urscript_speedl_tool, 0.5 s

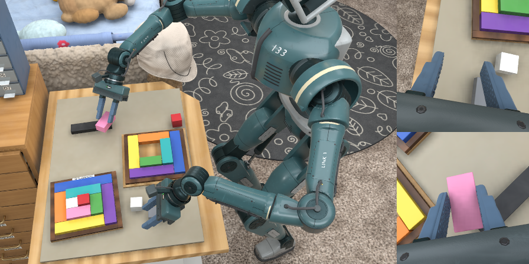R -315 1068 997, -26 75 -61, -92 -1 39, 34. L -141 1060 612, -65 76 -5, -7 0 100, 48. Base. Camera 1163, 0 75 66, 100 0 0

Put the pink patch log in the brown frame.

speedl(in_tool([0.031, -0.211, 0.033, 0.44, -0.01, -0.48]), a=5) # right
rq_move(255) # right
speedl(in_tool([0.000, 0.000, 0.000, 0.00, 0.00, 0.00]), a=5) # left
rq_move(144) # left
set_base([0.000, 0.000, 0.000])
